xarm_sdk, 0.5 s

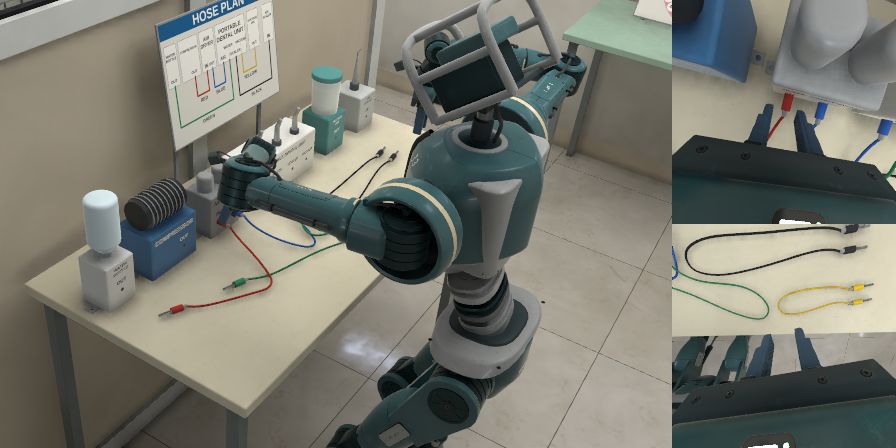R 322 -403 1026, 6 1 -100, 20 -98 0, 31. L 581 23 876, 37 2 -93, 4 -100 -1, 31. Base. Camera -397 1269 1977, 40 -72 -57, -84 -53 8
right.set_servo_cartesian([322.3, -403.1, 1026.1, 180.0, -3.4, 11.5])
right.set_gripper_position(236)
left.set_servo_cartesian([580.6, 23.5, 875.5, -179.5, -21.9, 2.0])
left.set_gripper_position(236)
base.move(0.0, 0.0, 0.0)

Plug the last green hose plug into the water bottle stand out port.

right.set_servo_cartesian([322.3, -403.0, 1026.2, 180.0, -3.4, 11.5])
left.set_servo_cartesian([542.6, 54.4, 887.7, -179.5, -21.6, 20.1])
base.move(0.2, 0.0, 0.0)
